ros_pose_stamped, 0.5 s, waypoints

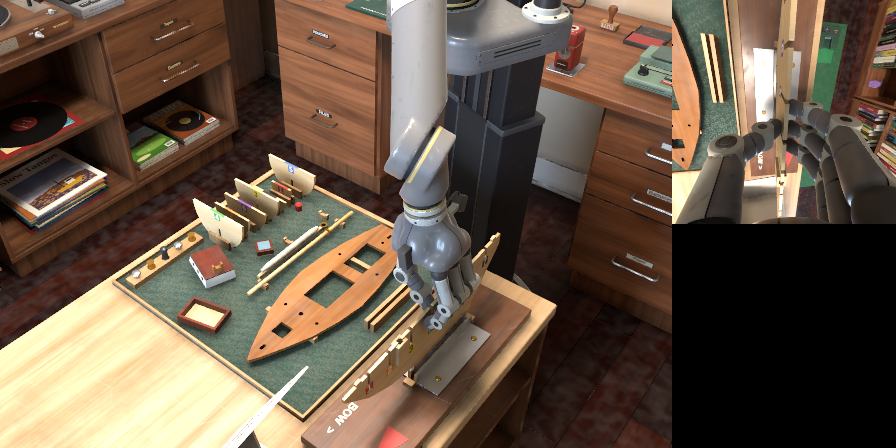R 410 526 981, -9 11 -99, -38 92 14, 0, tips 0 -13 176, 30 10 178, 0 10 178, -30 10 178. Base. Camera 888 1158 1806, -34 -69 -64, -89 46 -2
pose: {position: {x: 0.4095, y: 0.5259, z: 0.9810}, orientation: {x: 0.196, y: -0.978, z: -0.064, w: 0.034}}
gripper: {position: 0.0002}
thumb: {thumb_x: 0.0000, thumb_y: -0.0131, thumb_z: 0.1756}
index: {index_x: 0.0303, index_y: 0.0104, index_z: 0.1779}
middle: {middle_x: 0.0000, middle_y: 0.0104, middle_z: 0.1780}
ring: {ring_x: -0.0303, ring_y: 0.0105, ring_z: 0.1780}
base: {forward: 0.0000, left: 0.0000, turn_left: 0.000}

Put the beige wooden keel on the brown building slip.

pose: {position: {x: 0.4093, y: 0.5259, z: 0.9722}, orientation: {x: 0.195, y: -0.978, z: -0.066, w: 0.036}}
gripper: {position: 0.0000}
thumb: {thumb_x: 0.0000, thumb_y: -0.0022, thumb_z: 0.1711}
index: {index_x: 0.0303, index_y: 0.0047, index_z: 0.1759}
middle: {middle_x: 0.0000, middle_y: 0.0047, middle_z: 0.1759}
ring: {ring_x: -0.0303, ring_y: 0.0047, ring_z: 0.1760}
